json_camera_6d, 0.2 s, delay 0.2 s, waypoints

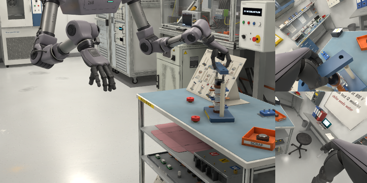R -135 -26 1477, 1 97 25, 71 17 -69, 96, tips 15 -12 123, 26 105 124, 5 106 125, -16 106 122, -40 102 103. L 417 -125 2021, 1 97 25, -100 2 -1, 34, tips 15 -22 125, 23 -70 125, 5 -70 125, -12 -43 55, -28 -40 51. Base. Camera 657, -1 -97 -25
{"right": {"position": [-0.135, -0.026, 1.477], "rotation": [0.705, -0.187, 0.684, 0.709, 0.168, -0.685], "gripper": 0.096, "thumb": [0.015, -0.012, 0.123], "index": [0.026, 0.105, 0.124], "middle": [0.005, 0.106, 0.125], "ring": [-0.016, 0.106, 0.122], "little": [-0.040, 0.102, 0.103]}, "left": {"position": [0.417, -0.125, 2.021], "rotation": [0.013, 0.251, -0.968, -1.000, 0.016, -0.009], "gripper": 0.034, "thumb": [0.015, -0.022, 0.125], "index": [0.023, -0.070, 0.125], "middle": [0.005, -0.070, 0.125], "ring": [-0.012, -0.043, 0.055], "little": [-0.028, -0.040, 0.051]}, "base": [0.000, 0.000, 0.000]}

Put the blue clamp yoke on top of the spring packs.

{"right": {"position": [-0.134, -0.026, 1.477], "rotation": [0.705, -0.187, 0.684, 0.709, 0.167, -0.685], "gripper": 0.096, "thumb": [0.015, -0.012, 0.123], "index": [0.026, 0.105, 0.124], "middle": [0.005, 0.106, 0.125], "ring": [-0.016, 0.106, 0.122], "little": [-0.040, 0.102, 0.103]}, "left": {"position": [0.420, -0.123, 2.022], "rotation": [0.013, 0.250, -0.968, -1.000, 0.017, -0.009], "gripper": 0.019, "thumb": [0.020, -0.061, 0.109], "index": [0.021, -0.050, 0.119], "middle": [0.005, -0.051, 0.117], "ring": [-0.012, -0.042, 0.056], "little": [-0.027, -0.040, 0.051]}, "base": [0.001, 0.000, 0.000]}
